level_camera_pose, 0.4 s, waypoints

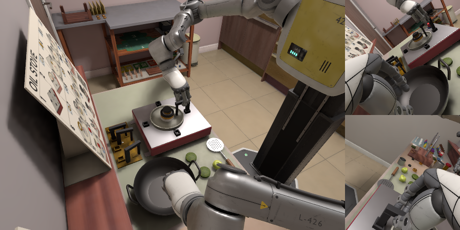R 54 561 670, 18 98 -1, 43 -9 -90, 7, tips 16 38 134, 26 61 136, 7 61 135, -11 47 60. L 25 541 249, -9 98 18, 43 20 -88, 25, tips 15 -30 134, 25 -71 135, 7 -72 135, -11 -43 71. Base. Camera 699, 1 69 72, 100 -1 0
R514640417518598499543491410007t500500500i500500500m500500500r500500500 L506635312491598518543520412025t500500500i500500500m500500500r500500500 B500500500

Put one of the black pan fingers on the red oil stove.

R514640418518598499543491410011t500498500i499502500m500501500r500499500 L496637326493599513550515415021m500501500r500500501
